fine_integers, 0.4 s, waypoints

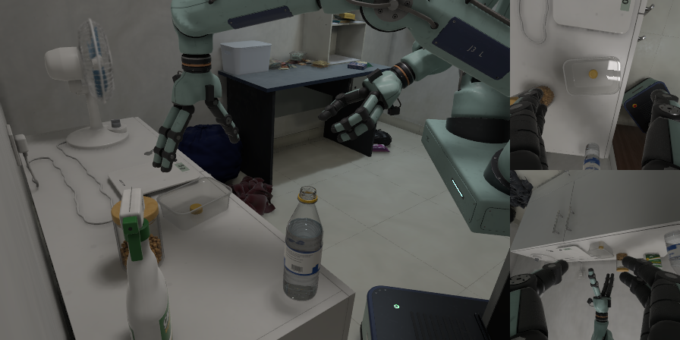R 477 59 202, 77 28 -57, -34 94 0, 92, tips 0 -58 176, 15 56 178, -15 56 178. L 771 222 171, 2 1 -100, -55 -83 -2, 152, tips 0 106 169, 15 -99 175, -15 -99 175. Camera 511 961 510, 16 -88 -45, -98 -18 1
47738,5946,20166,-3818,21552,1988,9156,0,-5790,17617,1517,5614,17767,-1517,5618,17803,77054,22236,17106,-29940,9029,-223,15230,0,10554,16932,1517,-9865,17468,-1517,-9859,17474

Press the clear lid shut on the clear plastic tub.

47744,5952,20160,-3820,21555,1987,9212,0,-5818,17618,1517,5648,17767,-1517,5630,17803,76166,22233,19087,-29959,9032,-126,15230,0,10559,16927,1517,-9855,17476,-1517,-9856,17399
